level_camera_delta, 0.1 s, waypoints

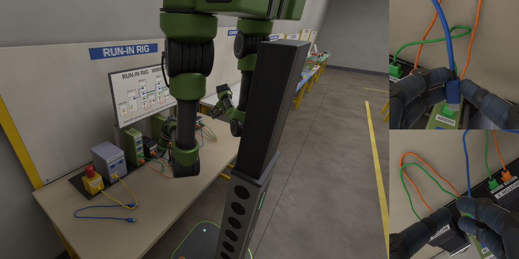R 171 600 1239, -38 91 18, -85 -26 -46, 6, tips 0 -12 146, 12 11 146, -12 11 147. L -170 695 884, -25 92 29, -39 18 -90, 9, tips 0 13 144, 12 -13 146, -12 -13 146. Base. Camera 843, 2 50 87, 100 -5 0

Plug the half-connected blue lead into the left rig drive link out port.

R500500500500500499501t500500500i500500501m500500499 L452496516470531496491t500486494i500512495m500513495 B500500500
